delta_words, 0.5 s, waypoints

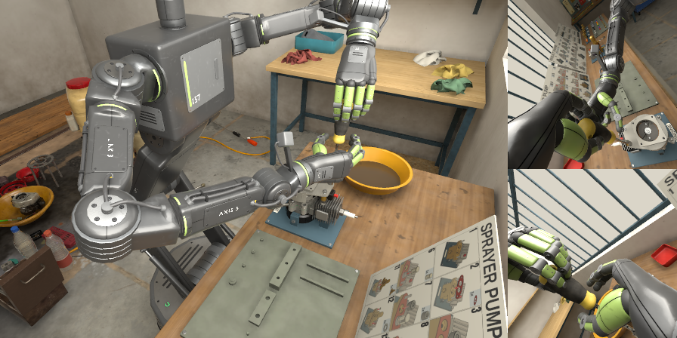R 187 392 633, 33 -1 94, 94 1 -33, 45, tips 15 17 124, 24 77 126, 7 76 126, -10 40 66, -21 39 59. L 185 327 644, -1 100 -1, 30 1 95, 22, tips 16 -29 124, 21 -66 125, 4 -67 126, -13 -60 121, -28 -62 109. Base. Camera 1476, -1 60 80, 100 2 0

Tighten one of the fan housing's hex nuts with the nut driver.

R right 1 up 1 near 4 ccw 17 close 1t500500500m501501500r500500500l500500499 L right 0 tipaway 0 close 15t502473490i499517495m500511496r500500500l500499500 B500500500
